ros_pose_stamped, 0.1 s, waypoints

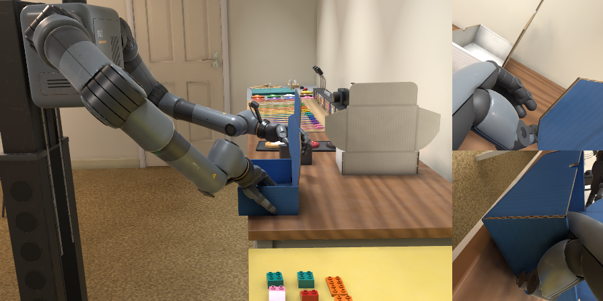R 542 -85 802, 62 -5 -79, 5 100 -2, 5, tips 15 35 123, 24 56 122, 6 56 123, -13 56 120. L 639 189 900, 37 -86 -35, -92 -39 0, 20, tips 17 -29 123, 25 -66 125, 6 -66 125, -14 -66 121. Base. Camera 511 -1220 1247, -7 97 -25, 100 6 -4
right_pose: {position: {x: 0.5418, y: -0.0849, z: 0.8016}, orientation: {x: 0.018, y: 0.945, z: -0.019, w: 0.326}}
right_gripper: {position: 0.0046}
right_thumb: {thumb_x: 0.0153, thumb_y: 0.0350, thumb_z: 0.1226}
right_index: {index_x: 0.0244, index_y: 0.0560, index_z: 0.1222}
right_middle: {middle_x: 0.0056, middle_y: 0.0561, middle_z: 0.1232}
right_ring: {ring_x: -0.0134, ring_y: 0.0560, ring_z: 0.1204}
left_pose: {position: {x: 0.6386, y: 0.1894, z: 0.9000}, orientation: {x: 0.687, y: -0.453, z: 0.474, w: 0.314}}
left_gripper: {position: 0.0197}
left_thumb: {thumb_x: 0.0167, thumb_y: -0.0294, thumb_z: 0.1231}
left_index: {index_x: 0.0252, index_y: -0.0655, index_z: 0.1247}
left_middle: {middle_x: 0.0056, middle_y: -0.0656, middle_z: 0.1248}
left_ring: {ring_x: -0.0143, ring_y: -0.0662, ring_z: 0.1211}
base: {forward: 0.0000, left: 0.0000, turn_left: 0.000}

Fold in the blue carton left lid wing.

right_pose: {position: {x: 0.5455, y: -0.0865, z: 0.7880}, orientation: {x: 0.019, y: 0.945, z: -0.022, w: 0.327}}
right_gripper: {position: 0.0000}
right_thumb: {thumb_x: 0.0183, thumb_y: 0.0512, thumb_z: 0.1175}
right_index: {index_x: 0.0245, index_y: 0.0522, index_z: 0.1211}
right_middle: {middle_x: 0.0056, middle_y: 0.0531, middle_z: 0.1222}
right_ring: {ring_x: -0.0134, ring_y: 0.0543, ring_z: 0.1196}
left_pose: {position: {x: 0.6254, y: 0.1850, z: 0.8991}, orientation: {x: 0.686, y: -0.454, z: 0.473, w: 0.316}}
left_gripper: {position: 0.0359}
left_thumb: {thumb_x: 0.0166, thumb_y: -0.0184, thumb_z: 0.1239}
left_index: {index_x: 0.0257, index_y: -0.0697, index_z: 0.1247}
left_middle: {middle_x: 0.0056, middle_y: -0.0698, middle_z: 0.1248}
left_ring: {ring_x: -0.0144, ring_y: -0.0711, ring_z: 0.1211}
base: {forward: 0.0000, left: 0.0000, turn_left: -0.001}
